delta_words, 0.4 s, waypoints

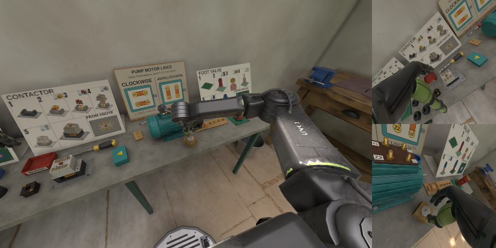R 22 450 430, 0 100 0, 49 0 87, 30, tips 14 24 125, 24 69 125, 6 69 126, -10 40 66, -22 39 60. L -472 279 167, 0 100 0, 32 0 -95, 96, tips 15 12 123, 21 -106 124, 4 -106 125, -13 -107 122, -28 -104 102. Base. Head -18 43. Camera 539, 0 68 74, 100 0 0

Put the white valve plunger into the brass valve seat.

R right 5 down 30 away 4 tipnear 1 close 1t500500500i500500500m500501500r500500500l500500499 L right 0 B500500500 E501500
